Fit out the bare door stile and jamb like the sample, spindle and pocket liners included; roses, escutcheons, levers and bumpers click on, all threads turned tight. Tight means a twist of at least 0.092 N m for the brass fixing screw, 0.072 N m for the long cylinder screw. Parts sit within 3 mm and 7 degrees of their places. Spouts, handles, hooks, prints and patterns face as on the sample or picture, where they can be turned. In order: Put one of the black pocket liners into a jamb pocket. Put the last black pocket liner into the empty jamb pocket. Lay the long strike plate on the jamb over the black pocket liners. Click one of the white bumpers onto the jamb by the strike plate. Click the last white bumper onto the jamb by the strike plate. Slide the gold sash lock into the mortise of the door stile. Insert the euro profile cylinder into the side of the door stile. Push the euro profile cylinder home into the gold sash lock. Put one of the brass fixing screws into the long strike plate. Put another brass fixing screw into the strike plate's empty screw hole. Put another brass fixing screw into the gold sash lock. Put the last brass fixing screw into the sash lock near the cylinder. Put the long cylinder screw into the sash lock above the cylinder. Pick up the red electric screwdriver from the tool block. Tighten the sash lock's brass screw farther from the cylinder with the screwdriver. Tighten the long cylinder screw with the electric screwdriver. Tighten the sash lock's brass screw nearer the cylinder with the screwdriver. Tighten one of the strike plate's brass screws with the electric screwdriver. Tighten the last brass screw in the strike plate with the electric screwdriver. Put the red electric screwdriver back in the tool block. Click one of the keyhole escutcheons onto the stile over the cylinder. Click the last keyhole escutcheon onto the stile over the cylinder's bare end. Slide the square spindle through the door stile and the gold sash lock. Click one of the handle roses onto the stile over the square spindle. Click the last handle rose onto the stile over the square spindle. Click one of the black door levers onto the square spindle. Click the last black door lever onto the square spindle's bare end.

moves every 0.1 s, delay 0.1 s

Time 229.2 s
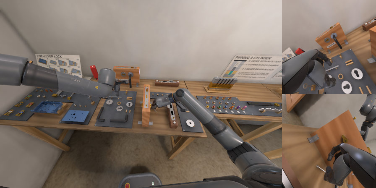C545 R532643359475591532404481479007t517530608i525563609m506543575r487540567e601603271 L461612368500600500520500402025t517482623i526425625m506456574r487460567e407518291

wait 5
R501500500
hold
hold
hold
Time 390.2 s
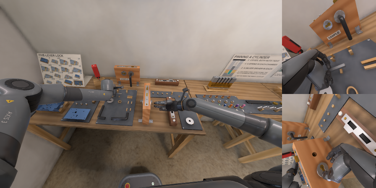C545 R529623351400499505501589546038t517519624i526574624m506574624r487540566e624570266 L447641392500600503526503404000t517465607i525446609m506456565r487458557e410550300

L541480473e504486502
L544481472499499500500e508485504
L544481472e511486505
L543481471
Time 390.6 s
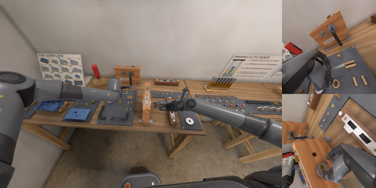C545 R529623351400499505501589546038t517519624i526574624m506574624r487540566e624570266 L461634384500600503526503404000t517465607i525446609m506455563r486457557e411544300

L541483475
L539486480
L532492486
L522495493500500500500e514497506
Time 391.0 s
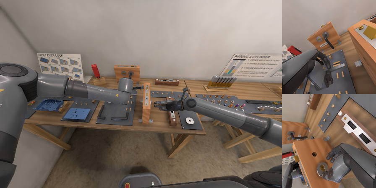C545 R529623351400499505501589546038t517519624i526574624m506574624r487540566e624570266 L481625372500600503527503404000t517465607i525446609m506455563r486457556e416540303

L513499498
L506500500
L502500500
hold
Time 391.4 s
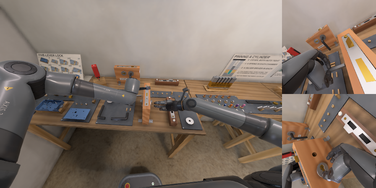C545 R529623351400499505501589546038t517519624i526574624m506574624r487540566e623570266 L488624370500600503527503404000t517465607i525446609m506455563r486457556e420540305

hold
hold
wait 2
L507498499501502500500
L513497499502504501500
